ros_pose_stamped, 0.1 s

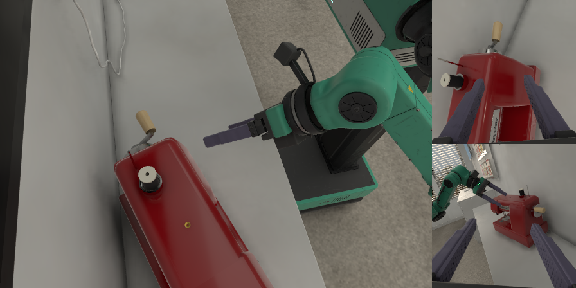R 350 -164 368, 31 95 -7, 87 -32 -37, 80. L 458 231 301, 62 -30 -72, -76 -47 -46, 58. Camera 545 488 766, -13 -46 -88, -98 22 3
right_pose: {position: {x: 0.3504, y: -0.1641, z: 0.3680}, orientation: {x: -0.663, y: -0.310, z: -0.469, w: 0.495}}
right_gripper: {position: 0.0800}
left_pose: {position: {x: 0.4581, y: 0.2311, z: 0.3013}, orientation: {x: -0.772, y: 0.513, z: -0.371, w: 0.051}}
left_gripper: {position: 0.0580}

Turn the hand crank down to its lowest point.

right_pose: {position: {x: 0.3505, y: -0.1637, z: 0.3676}, orientation: {x: -0.663, y: -0.310, z: -0.468, w: 0.495}}
left_pose: {position: {x: 0.4637, y: 0.2210, z: 0.3028}, orientation: {x: -0.773, y: 0.520, z: -0.358, w: 0.061}}
left_gripper: {position: 0.0550}
